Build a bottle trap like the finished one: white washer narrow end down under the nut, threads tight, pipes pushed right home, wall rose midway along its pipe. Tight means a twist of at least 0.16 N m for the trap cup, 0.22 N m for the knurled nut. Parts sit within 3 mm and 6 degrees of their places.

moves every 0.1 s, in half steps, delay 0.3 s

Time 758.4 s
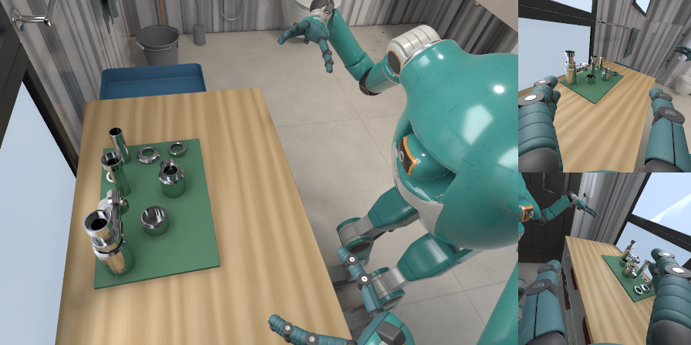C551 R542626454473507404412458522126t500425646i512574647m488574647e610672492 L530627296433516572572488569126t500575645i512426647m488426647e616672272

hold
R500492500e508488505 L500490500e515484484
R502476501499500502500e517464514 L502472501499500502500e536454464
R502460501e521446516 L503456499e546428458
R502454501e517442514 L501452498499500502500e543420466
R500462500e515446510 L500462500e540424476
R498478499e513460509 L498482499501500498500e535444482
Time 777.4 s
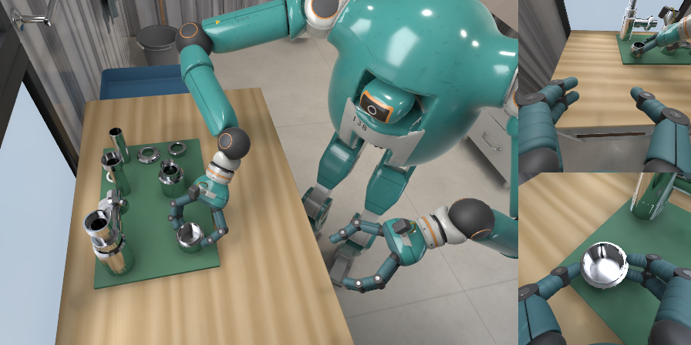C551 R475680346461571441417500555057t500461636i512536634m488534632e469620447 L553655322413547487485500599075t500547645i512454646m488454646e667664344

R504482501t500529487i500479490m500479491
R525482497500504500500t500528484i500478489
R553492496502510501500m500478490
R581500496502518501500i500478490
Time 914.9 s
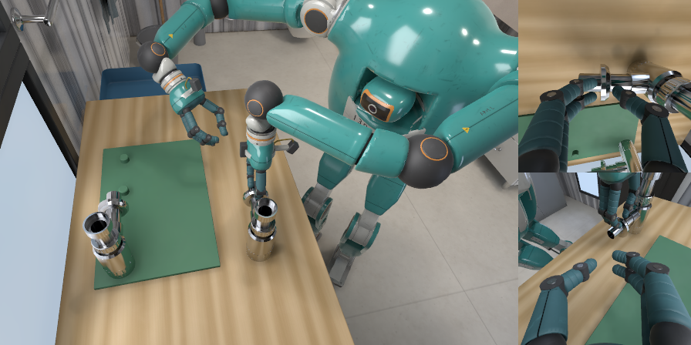C551 R487654402568556452442500419022t500480646i512519646m488519646e479616497 L511664369502599487511487402021t500520646i512481646m488481647e578609346

hold
hold
hold
hold
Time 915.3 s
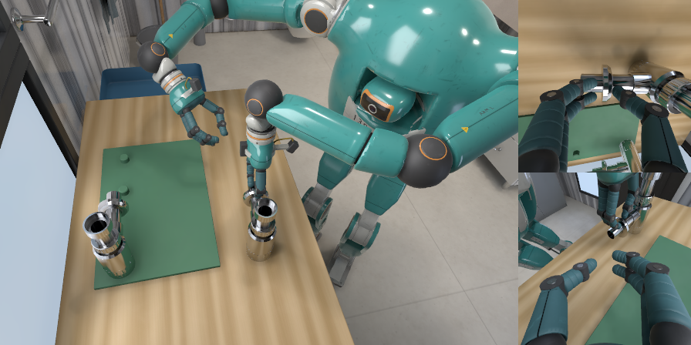C551 R487654402568556452442500419022t500480646i512519646m488519646e479616497 L511664370502599487511487402021t500520646i512481646m488481647e578609346

L499500502
L501500503
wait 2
L499500497
hold
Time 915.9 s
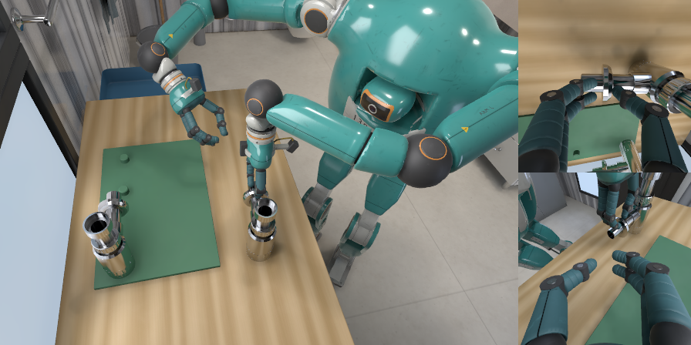C551 R487654402568556452442500419022t500480646i512519646m488519646e479616497 L511664370502599487511487402021t500520646i512481646m488481647e578609346

hold
hold
L501494498
L501486496t500504500i500496500m500496500
L501474498t500512500i500488500m500488500
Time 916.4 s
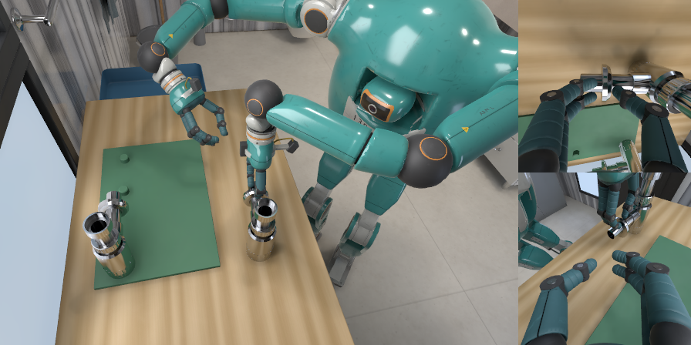C551 R487654402568556452442500419022t500480646i512519646m488519646e479616497 L511664370502599487511487402021t500520646i512481646m488481647e578609346

L502466501t500520500i500480500m500480500
L506470502500502507500t500524500i500476500m500476500
L512478500502506516500
L519478500503508525500
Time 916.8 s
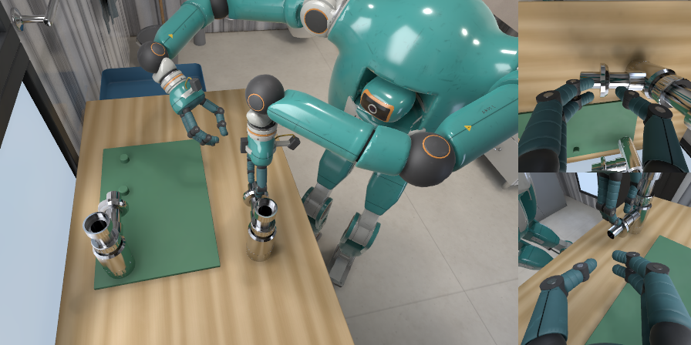C551 R487654402568556452442500419022t500480646i512519646m488519646e479616497 L512660370502599487511487402036t500527646i512474647m488474647e578607345

L524478499501508532500
L529482500501508534500
L532490499503510533500
L534498496501510532500
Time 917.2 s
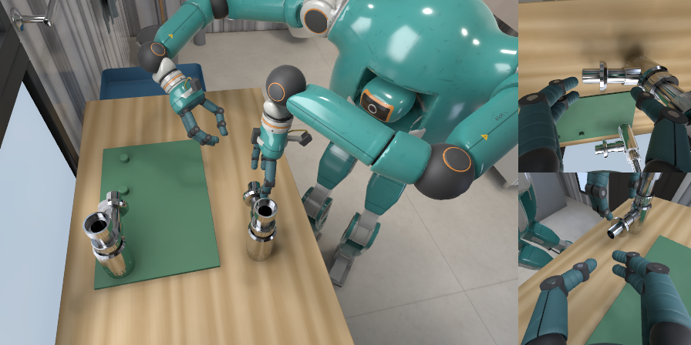C551 R487654402568556452442500419022t500480646i512519646m488519646e479617497 L514654370487598488509489401076t500547646i512454647m488454647e583606338

L535504494500510533500
L538510493500510536500
L539516492500510536500
L539518492499508535500
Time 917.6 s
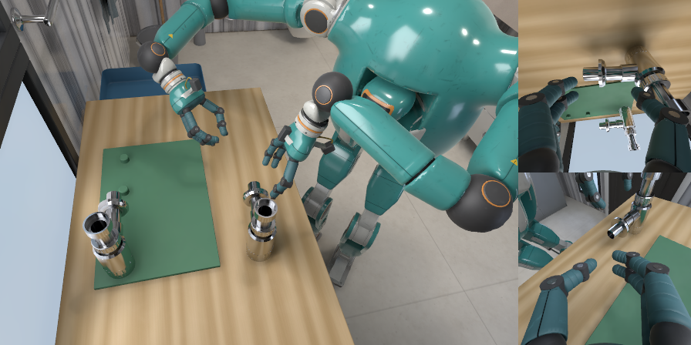C551 R487654402568556452442500419022t500480646i512519646m488519646e479617497 L521652369461592491504492400077t500548646i512454647m488453647e596611327

L536518492500508533500
L533516493499508531500
L530514494499508528500
L525512495497506522500
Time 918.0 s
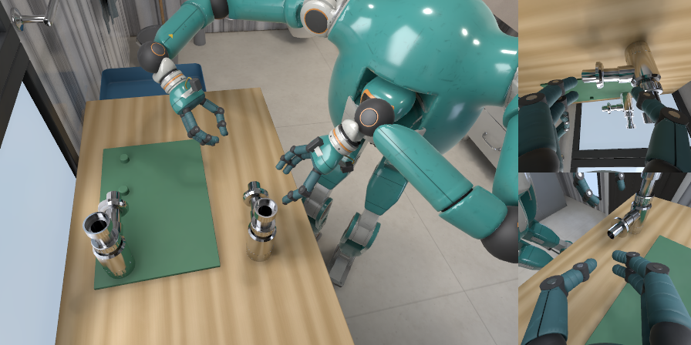C551 R487654402568556452442500419022t500480646i512519646m488519646e479617497 L530656367435576495499492400077t500548646i512454647m488453647e619624318

L517510496499504516500
R500500500 L511506498501502510500
L506504499500502507500
L503502499
